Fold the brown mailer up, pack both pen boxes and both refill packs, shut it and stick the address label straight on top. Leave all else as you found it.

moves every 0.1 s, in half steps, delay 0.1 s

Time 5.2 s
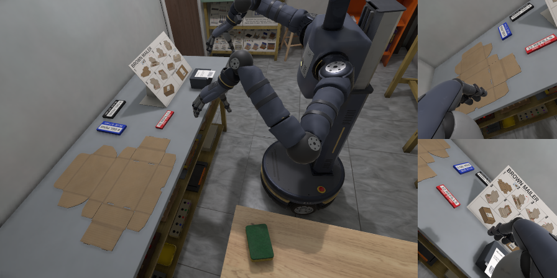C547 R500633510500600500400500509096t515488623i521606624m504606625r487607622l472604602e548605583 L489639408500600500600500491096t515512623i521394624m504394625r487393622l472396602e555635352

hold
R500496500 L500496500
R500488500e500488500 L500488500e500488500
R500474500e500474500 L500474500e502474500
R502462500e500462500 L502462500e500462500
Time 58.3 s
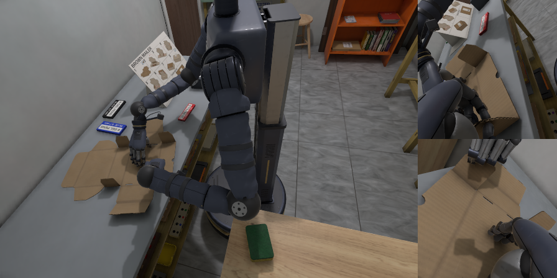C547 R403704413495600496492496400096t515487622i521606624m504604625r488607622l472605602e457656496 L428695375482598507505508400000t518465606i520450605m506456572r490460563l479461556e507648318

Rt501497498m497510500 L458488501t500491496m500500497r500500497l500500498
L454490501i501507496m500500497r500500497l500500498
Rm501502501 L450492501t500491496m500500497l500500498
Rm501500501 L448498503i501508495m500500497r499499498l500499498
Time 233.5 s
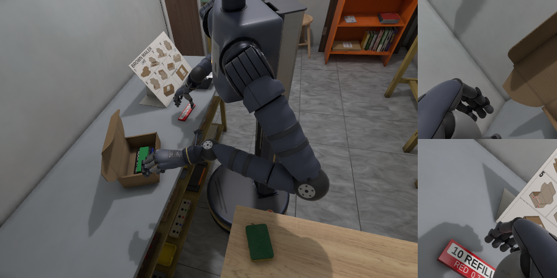C547 R446692485500600500407500537070t515504624i521589625m504589625r487590622l473588609e510641546 L433661360431571489570570510031t515476625i521430625m505429625r487429621l472428609e553640326

R496550514i500495500m500495500r500495500l499499499
R498552510t500505500i500495500m500495500r500495500l499502499
R500540504t500505500i500495500m500495500r500495500l499503498
R500524500i500495500m500495500r500495500l499503498
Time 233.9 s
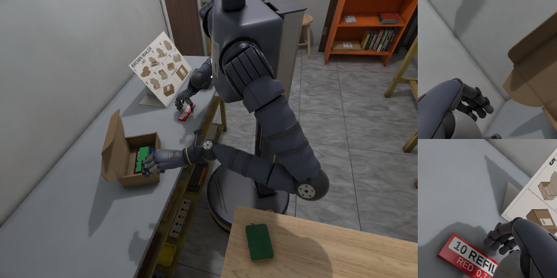C547 R445702487500600500407500538056t515511624i521582625m504583625r487583622l473583611e511641546 L433661360431571489570570510031t515476625i521430625m505429625r487429621l472428609e553640326

Rt500504500i500495500m500495500r500495500l499508498
R500502500t500504500i500495500m500495500r500495500
R500502500t500504500i500495500m500495500r500495500
R500504500t500504500i500495500m500495500r500495500
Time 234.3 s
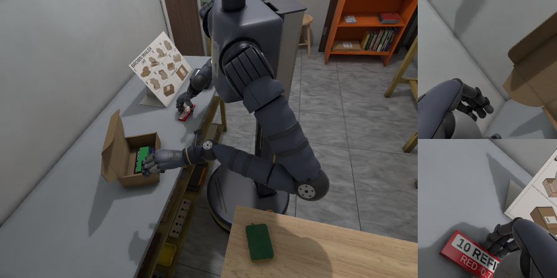C547 R445704487500600500407500538045t515516624i521576625m504576625r488577622l472589609e512641545 L433661360431571489570570510031t515476625i521430625m505429625r487429621l472428609e553640326

R500504500t500504500i500495500m500495500r500495500
Rt500504500i500495500m500495500r500495500
Rt500499500i500501500m500498500r500495500
Rt500508499i500496499r500499500
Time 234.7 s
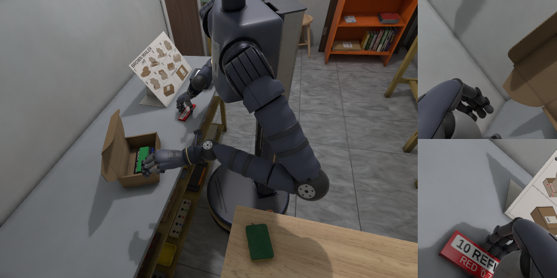C547 R445704487500600500407500538039t515517625i521572626m504572626r487571622l472590609e512641545 L433661360431571489570570510031t515476625i521430625m505429625r487429621l472428609e553640326

Rt501518496i500492498m500497498r500498499l500499500
Rt501525494i500488497m500495498r500497499
Rl500499500
R500502500i499487497m500493498l500498501
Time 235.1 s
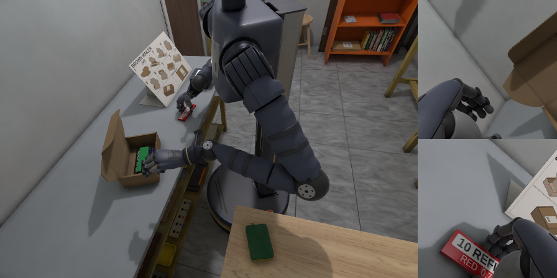C547 R445704487500600500407500538037t516520624i521572625m504572625r487571622l472589609e512641545 L433661360431571489570570510031t515476625i521430625m505429625r487429621l472428609e553640326

hold
R500496500
R498466498l500501500e490496508
R492434490500498500500e480496508
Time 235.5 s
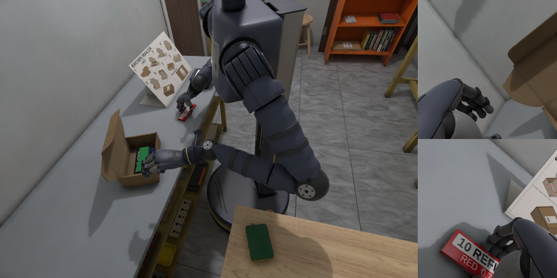C547 R445702487500600500407500538036t516520624i520572625m504571625r487571622l472588610e511641546 L433661360431571489570570510031t515476625i521430625m505429625r487429621l472428609e553641326

R471428463500488500500
R449442439500480500500
R439450425500476500500
R437454421500474500500
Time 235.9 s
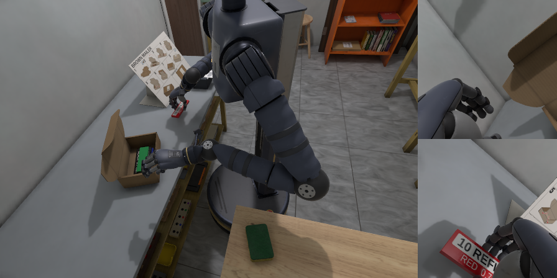C547 R436688476500600500403500526036t516520624i520572625m504571625r487571622l472588610e500648539 L433661360431571489570570510031t515476625i521430625m505429625r487429621l472428609e553640326

R438458417500474500500
R440464415500476500500e413538428
R442470413500478500500e413530424
R444476409500480500500e422524418
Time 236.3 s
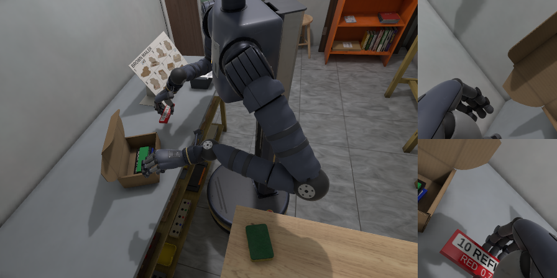C547 R422680457500600501400500508036t516520624i520572625m504571625r487571622l472588610e482657524 L433661360431571489570570510031t515476625i521430625m505429625r487429621l472428609e553641326

R446484405498484500500e430518415
R448490403498486500500
R450492403500486500500t499522495
R450492403500486502500
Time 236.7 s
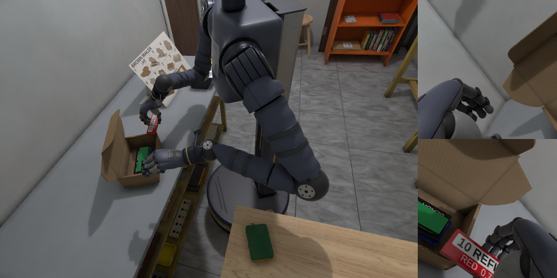C547 R412678439501600500400501497036t516520624i520572625m504571625r487571622l472588610e471660509 L433661360431571488570570510031t515476625i521430625m505429625r487429621l472428609e553641326

R454494403498486502500
R462498403498488500500
R476504406
R490512410498498502500e481490430
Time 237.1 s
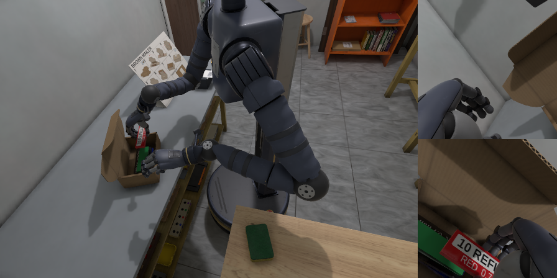C547 R403677417501600501401501488036t515520624i520571625m504571625r487571622l472588610e460659491 L433661360431571488570570510031t515476625i521430625m505429625r487429621l472428609e553641326

R497530426
R499546444
R501556468
R498556488500500500500
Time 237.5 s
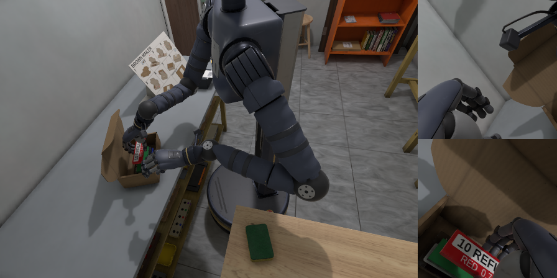C547 R402684402500600500401500487036t515520624i520571625m504571625r487571622l472588610e458657478 L433661360431571489570570510031t515476625i521430625m505429625r487429621l472428609e553641326

R500548500
R500534502
R500518502
R500506500
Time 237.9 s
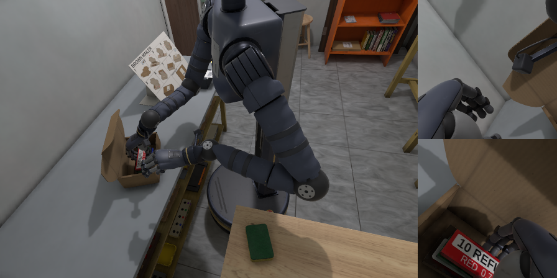C547 R402694402500600500401500487036t515520624i520571625m504571625r487571622l472588610e460658477 L433661360431571489570570510031t515476625i521430625m505429625r487429621l472428609e553641326

hold
hold
hold
Le517514530
Le531528561
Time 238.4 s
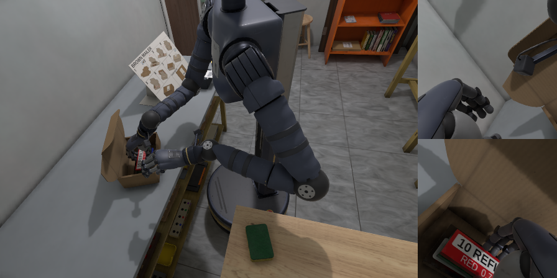C547 R402694401500600500401500487036t515520624i520571625m504571625r487571622l472588610e460658477 L433661360431571489570570510031t515476625i521430625m505429625r487429621l472428609e554642329

Le533532573
Le527528573
Le523524570
Le517522566
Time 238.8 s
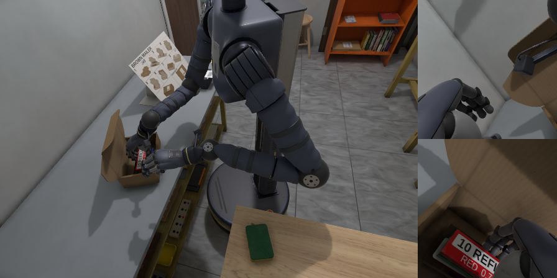C547 R402694402500600500401500487036t515520624i520571625m504571625r487571622l472588610e460658477 L433661360431571489570570510031t515476625i521430625m505429625r487429621l472428609e560648344

Le513518558
hold
hold
hold
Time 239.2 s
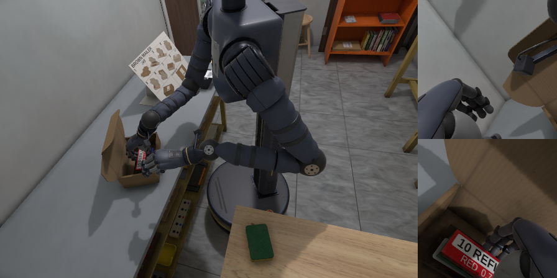C547 R402694402500600500401500487036t515520624i520571625m504571625r487571622l472588610e460658477 L433661360431571489570570510031t515476625i521430625m505429625r487429621l472428609e562650351

Rt500515497i500492498m500496499r500497499
Rt500503500i500498500m500499500r500499500l500501500
Rt500499500i500501500m500501500r500501500
Rt500498500i500503500m500503500r500503500l500502499
Rt500497500i500504500m500504500r500504500l500503499
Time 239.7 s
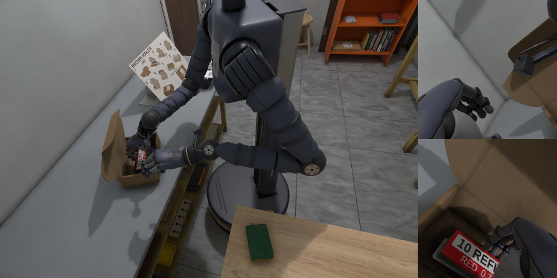C547 R402694402500600500401500487040t515518624i520573625m504572625r487572622l472589609e460658477 L433661360431571489570570510031t515476625i521430625m505429625r487429621l472428609e562650351

Rt500496500i500506500m500506500r500507500l500505498
Rt500494500i500507500m500508500r500510500l500506498
Ri500506500l500503499
Rl500501499
